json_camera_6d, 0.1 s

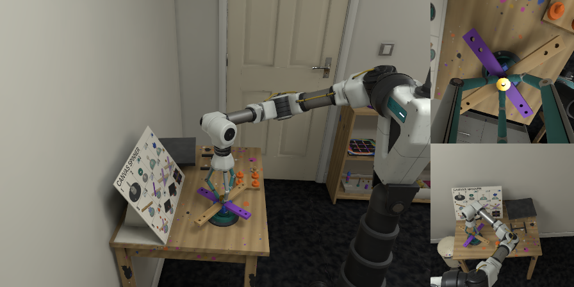R 27 208 1259, 0 87 50, 97 12 -22, 23, tips 0 -15 199, 16 9 199, -17 10 200. Base. Camera 900, 0 -87 -50
{"arm": {"position": [0.027, 0.208, 1.259], "rotation": [0.254, -0.481, 0.839, 0.967, 0.123, -0.222], "gripper": 0.023, "thumb": [0.000, -0.015, 0.199], "index": [0.016, 0.009, 0.199], "middle": [-0.017, 0.010, 0.200]}, "base": [0.000, 0.000, 0.000]}

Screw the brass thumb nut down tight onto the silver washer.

{"arm": {"position": [0.027, 0.208, 1.260], "rotation": [0.760, -0.324, 0.564, 0.650, 0.375, -0.661], "gripper": 0.008, "thumb": [0.000, -0.007, 0.196], "index": [0.001, 0.002, 0.194], "middle": [-0.001, -0.002, 0.193]}, "base": [0.000, 0.000, 0.000]}
